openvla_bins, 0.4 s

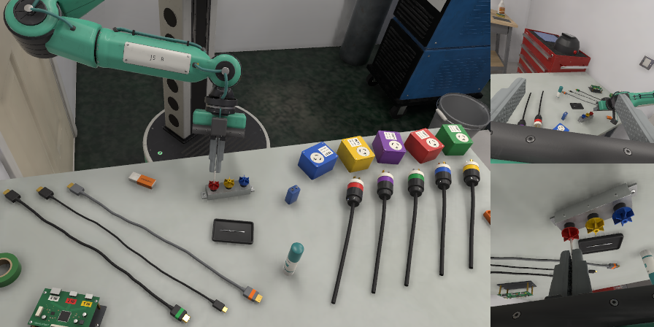R -66 7 866, -10 97 24, 99 9 8, 2. L 445 -474 856, -43 70 -57, -87 -48 7, 110. Camera 745, 11 -65 -75

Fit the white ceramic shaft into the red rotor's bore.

127 132 133 128 128 128 1 128 128 128 128 128 128 255
